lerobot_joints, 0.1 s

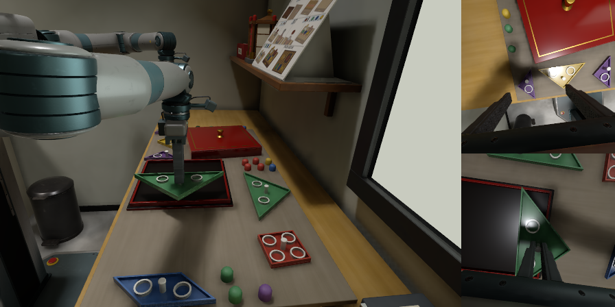R joints 90 38 -95 114 -92 86 -104, 546 -165 899, 0 -1 -100, -1 -100 1, 13. L joints 97 73 -91 123 -86 93 -129, 469 401 970, 0 0 -100, 0 -100 0, 128. Torso joints 676. Base. Camera 598 -800 1247, 12 91 -40, 99 -12 4
{"right_j1.pos": 90.0, "right_j2.pos": 38.4, "right_j3.pos": -95.1, "right_j4.pos": 113.7, "right_j5.pos": -92.3, "right_j6.pos": 85.7, "right_j7.pos": -104.0, "right_grip.pos": 10, "left_j1.pos": 96.8, "left_j2.pos": 72.8, "left_j3.pos": -91.3, "left_j4.pos": 123.4, "left_j5.pos": -85.6, "left_j6.pos": 93.2, "left_j7.pos": -129.3, "left_grip.pos": 100, "t1.pos": 676.1, "forward.pos": 0.0, "left.pos": 0.0, "turn_left.pos": 0.0}

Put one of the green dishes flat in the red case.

{"right_j1.pos": 89.4, "right_j2.pos": 27.4, "right_j3.pos": -94.4, "right_j4.pos": 109.4, "right_j5.pos": -92.1, "right_j6.pos": 85.7, "right_j7.pos": -97.0, "right_grip.pos": 7, "left_j1.pos": 96.7, "left_j2.pos": 72.9, "left_j3.pos": -91.4, "left_j4.pos": 123.5, "left_j5.pos": -85.7, "left_j6.pos": 93.0, "left_j7.pos": -129.3, "left_grip.pos": 100, "t1.pos": 677.6, "forward.pos": 0.0, "left.pos": 0.0, "turn_left.pos": 0.0}
